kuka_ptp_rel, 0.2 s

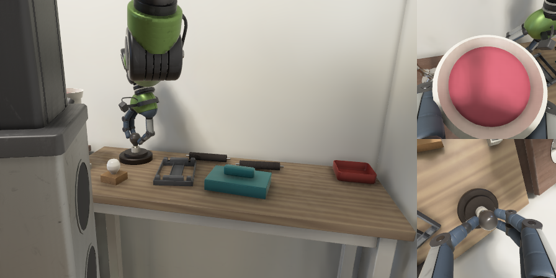R joints -7 19 72 -12 -107 -39, 589 -154 75, 25 25 -94, 68 65 35, 25, tips 0 -21 145, 12 21 146, -12 22 147. L joints -5 -2 102 58 -91 43, 526 28 174, 55 -48 -69, -65 -76 1, 81, tips 0 50 145, 12 -46 147, -12 -50 146. Torso joints 799. Base. Camera -416 -183 369, 94 -19 -29, -19 -98 2

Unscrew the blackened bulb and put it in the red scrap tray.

R: PTP_REL {A1 0.35, A2 1.15, A3 -1.69, A4 -3.80, A5 7.67, A6 -23.34}
R: GRIP(10.8)
L: GRIP(66.4)
